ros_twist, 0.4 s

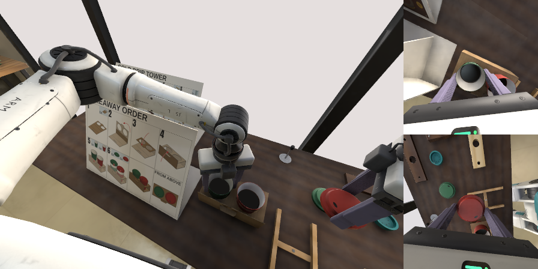R 350 -251 188, 0 0 -100, -87 49 0, 86. L 374 25 76, -1 0 -100, 39 -92 0, 79. Base. Camera 147 21 541, 66 18 -73, 27 -96 0

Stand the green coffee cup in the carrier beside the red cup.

right_twist: {linear: {x: 0.000, y: 0.000, z: 0.000}, angular: {x: 0.00, y: 0.00, z: 0.00}}
right_gripper: {position: 0.073}
left_twist: {linear: {x: -0.001, y: 0.000, z: -0.001}, angular: {x: 0.00, y: 0.00, z: 0.00}}
left_gripper: {position: 0.094}
cmd_vel: {linear: {x: 0.000, y: 0.000}, angular: {z: 0.000}}
